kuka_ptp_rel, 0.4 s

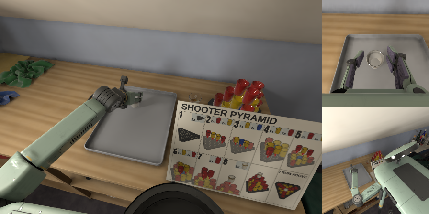R joints -102 82 92 123 119 46 -29, 725 259 78, 77 -1 -64, -1 -100 0, 61. Torso joints 615. Base. Head 12 48. Camera 233 16 583, 66 14 -74, 21 -98 0

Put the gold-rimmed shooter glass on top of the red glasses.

PTP_REL {A1 -0.04, A2 -1.00, A3 1.08, A4 -0.22, A5 1.42, A6 -0.43, A7 0.00}
